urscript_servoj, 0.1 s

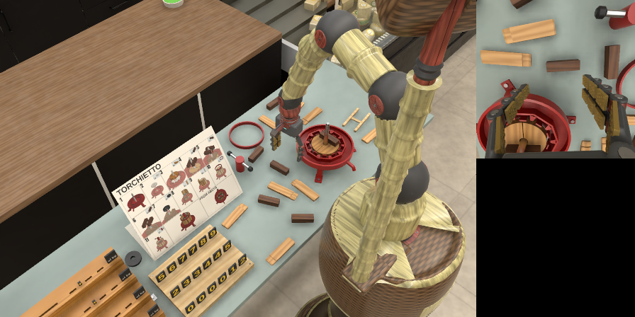R joints 12 24 45 90 1 22 68, 533 -103 103, 0 0 -100, 99 16 0, 96. Torso joints 418. Base. Camera -260 725 1415, 52 -39 -76, -65 -76 -5
servoj([0.2059, 0.4121, 0.7773, 1.5621, 0.0094, 0.3852, 1.1955])
rq_move(70)
set_torso([0.418])
set_base([0.000, 0.000, 0.0000])

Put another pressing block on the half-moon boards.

servoj([0.1539, 0.4760, 0.7796, 1.5126, 0.0076, 0.3689, 1.2142])
set_base([0.000, 0.000, 0.0002])
